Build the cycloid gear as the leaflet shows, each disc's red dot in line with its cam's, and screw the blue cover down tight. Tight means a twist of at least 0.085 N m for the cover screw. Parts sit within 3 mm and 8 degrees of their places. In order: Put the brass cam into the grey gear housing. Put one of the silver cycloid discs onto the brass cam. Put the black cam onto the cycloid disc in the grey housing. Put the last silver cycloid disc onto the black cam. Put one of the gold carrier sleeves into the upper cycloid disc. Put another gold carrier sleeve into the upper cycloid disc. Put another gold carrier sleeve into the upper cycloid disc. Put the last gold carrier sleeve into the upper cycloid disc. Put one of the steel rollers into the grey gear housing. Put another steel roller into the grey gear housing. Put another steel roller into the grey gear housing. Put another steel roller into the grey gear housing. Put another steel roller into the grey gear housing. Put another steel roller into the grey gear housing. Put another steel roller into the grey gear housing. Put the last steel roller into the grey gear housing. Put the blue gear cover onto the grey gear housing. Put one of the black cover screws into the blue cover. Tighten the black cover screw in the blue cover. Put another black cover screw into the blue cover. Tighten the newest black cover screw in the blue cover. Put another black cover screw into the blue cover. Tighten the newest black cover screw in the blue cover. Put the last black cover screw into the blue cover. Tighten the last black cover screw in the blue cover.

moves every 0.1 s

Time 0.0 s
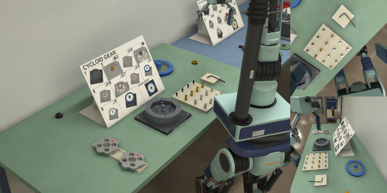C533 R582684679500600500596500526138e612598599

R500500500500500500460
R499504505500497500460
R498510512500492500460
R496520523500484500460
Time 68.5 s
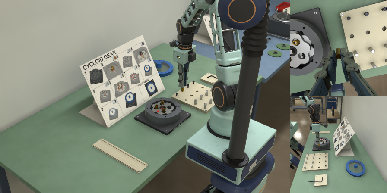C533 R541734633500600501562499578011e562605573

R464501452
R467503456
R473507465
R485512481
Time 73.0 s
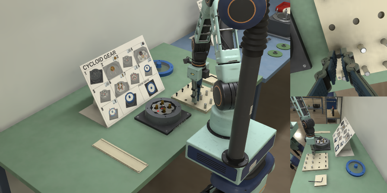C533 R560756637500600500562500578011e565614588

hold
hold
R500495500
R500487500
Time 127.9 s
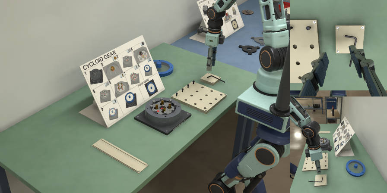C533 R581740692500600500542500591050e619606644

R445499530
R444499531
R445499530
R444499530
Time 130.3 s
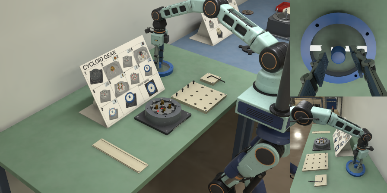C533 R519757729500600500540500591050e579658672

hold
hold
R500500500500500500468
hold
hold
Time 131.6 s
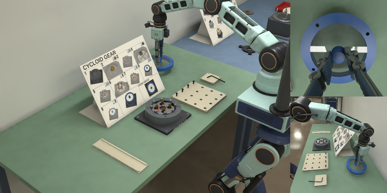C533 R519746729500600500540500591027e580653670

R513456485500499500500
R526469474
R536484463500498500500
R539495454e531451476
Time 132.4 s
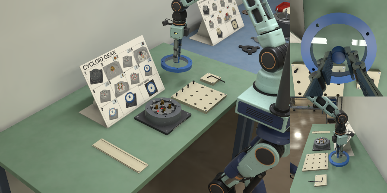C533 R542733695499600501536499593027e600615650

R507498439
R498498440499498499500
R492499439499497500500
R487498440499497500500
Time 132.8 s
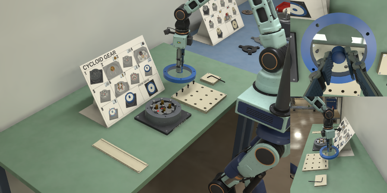C533 R542733669500600501533499594027e602608637

R483498441499498499500
R478498441499498500500
R476499442499497500500
R475499443
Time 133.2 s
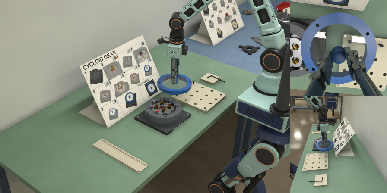C533 R533733644500600501530499595027e598607629

R475499445499498500500
R476499446499498500500
R477500449500498501500
R483505461500498501500
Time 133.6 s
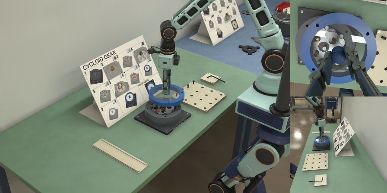C533 R522734621500600501527499596027e591609622

R490510479
R497511493
R499505499
hold
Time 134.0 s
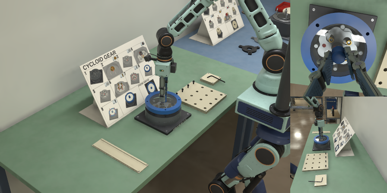C533 R519738615500600500526500596027e586612621

hold
hold
R501503500
R502508500
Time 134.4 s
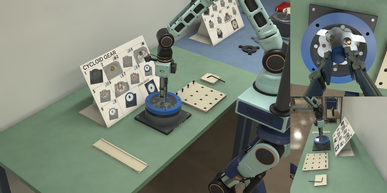C533 R520739615500600500526500596027e586612621

R501510500
R501507500
R501503500
R500500500
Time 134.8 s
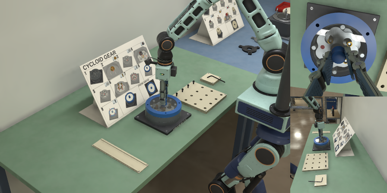C533 R520742615500600500526500596027e584613621

hold
hold
R501500500500500500513
hold
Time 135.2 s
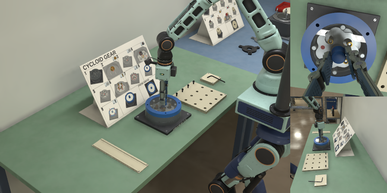C533 R520742615500600500526500597034e584613621

hold
hold
R500498500
R500489500
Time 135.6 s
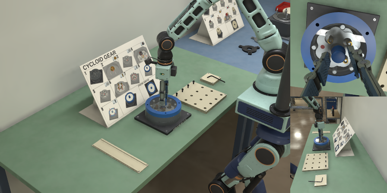C533 R520741615500600500526500597040e584613621

R500479502500498500500
R505475510500489500500
R509475521500478500500
R515484534500465500500
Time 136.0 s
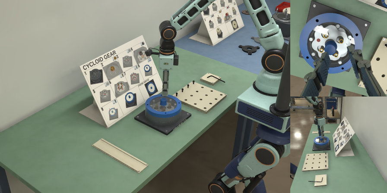C533 R523731621499600500504500600040e592609623

R519495542500456500500
R521500547500451499500
R522501546500451499500
R522500546501450500500
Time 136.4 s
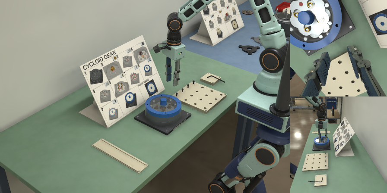C533 R532731641500600500437500577040e600608632

R520502544501453500500e518502525
R516510536501461499500
R512521526500472499500
R506530513500484500500
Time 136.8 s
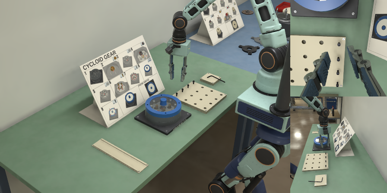C533 R539737655500600500407500536040e604610643

R502535504
R500537500
R499536499
R500530499
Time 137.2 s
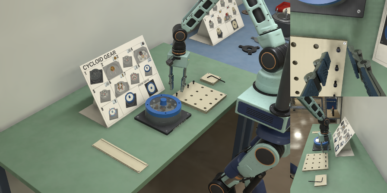C533 R539753655501600500406501534040e597617649

R500523499
R500512500
hold
hold
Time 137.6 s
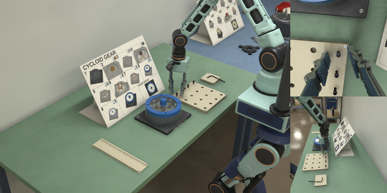C533 R539757655500600500406500534040e593619651

R500500500500500500460
hold
hold
hold
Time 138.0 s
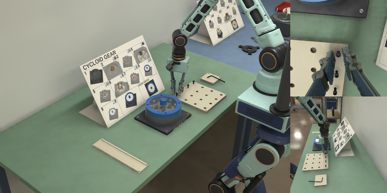C533 R539757655500600500406500534012e593620651

hold
hold
R500498500
R500491500
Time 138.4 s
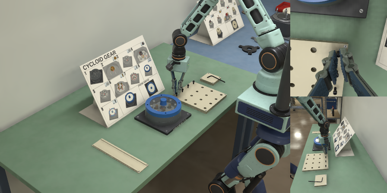C533 R539756655500600500406500534008e594619650

R500481500
R500466500
R499456499500499500500
R495456494500493500500
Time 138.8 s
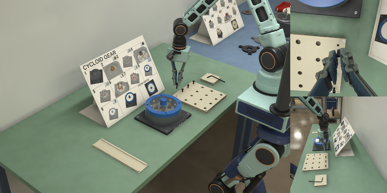C533 R538741655500600501405499532008e601613646

R488465486500486499500
R476481474500474499500
R466496461500462499500
R460505455500455500500
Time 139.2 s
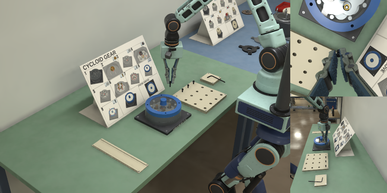C533 R527735642501600501401501489008e599613644

R459506453499453500500
R459505452499452500500
R461505455500455501500
R466504460500461501500
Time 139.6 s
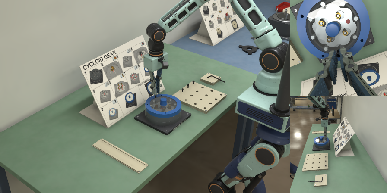C533 R510737622501600501431502428008e583623645

R472503467499467501500
R480502478499477501500
R488501487499486501500
R495500494500494501500
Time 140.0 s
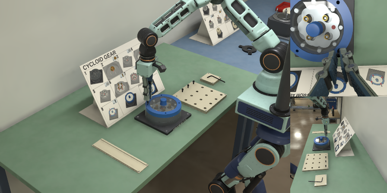C533 R502737614501600501456501410008e575630644

hold
hold
R500501500500500500500
hold
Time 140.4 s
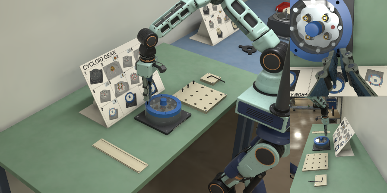C533 R502738613500600501457501410008e574630644

R500504500
R500507501
R500506501
hold
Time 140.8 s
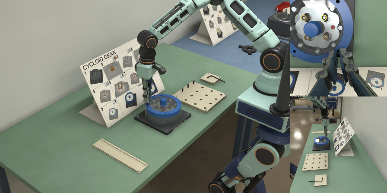C533 R502740614500600501457501410008e574631644

R500500500
hold
R500501500500496500500
R500504500500479500500
R500507500500461500500
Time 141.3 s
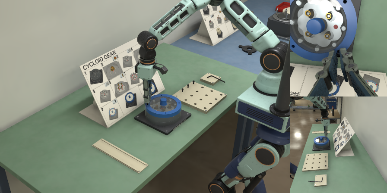C533 R502741614500600501477501403008e573632645

R500508499500453500500
R500507500500454500500
R500506500500467500500
R500504500
